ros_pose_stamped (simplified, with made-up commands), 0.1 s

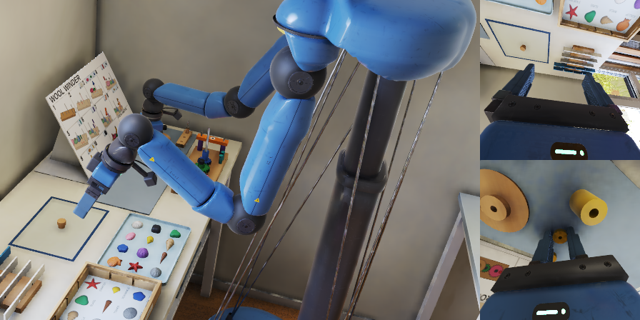R 549 -367 20, 1 0 -100, -64 77 -1, 30. L 482 285 248, 43 0 -90, 0 100 0, 94. Base. Camera 31 1371 1071, 10 -86 -50, -97 -20 15
right_pose: {position: {x: 0.5491, y: -0.3666, z: 0.0196}, orientation: {x: -0.340, y: 0.940, z: -0.002, w: 0.002}}
right_gripper: {position: 0.0300}
left_pose: {position: {x: 0.4821, y: 0.2851, z: 0.2476}, orientation: {x: 0.001, y: 0.976, z: 0.000, w: 0.218}}
left_gripper: {position: 0.0940}
base: {forward: 0.0000, left: 0.0000, turn_left: 0.000}

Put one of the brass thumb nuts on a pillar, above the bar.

right_pose: {position: {x: 0.5489, y: -0.3666, z: 0.0191}, orientation: {x: -0.340, y: 0.940, z: -0.002, w: 0.002}}
right_gripper: {position: 0.0003}
left_pose: {position: {x: 0.4821, y: 0.2852, z: 0.2478}, orientation: {x: 0.001, y: 0.976, z: 0.000, w: 0.218}}
base: {forward: -0.0001, left: 0.0001, turn_left: 0.000}
